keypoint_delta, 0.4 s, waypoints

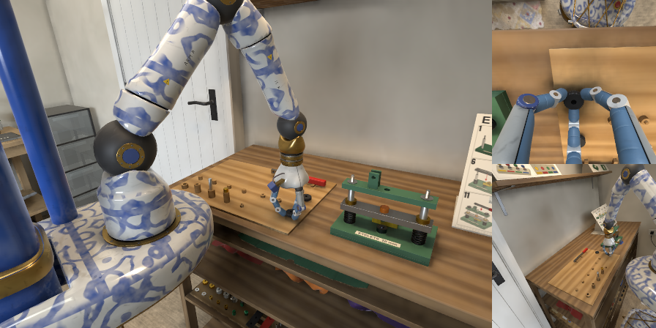R 102 440 712, -1 100 0, -37 0 93, 25, tips 0 -20 146, 17 10 146, -18 10 146. Base. Camera 464, -2 38 93, 100 6 0

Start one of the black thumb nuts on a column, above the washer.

R511457494494500513505500485t500510496i487493494m513493494 B500500500
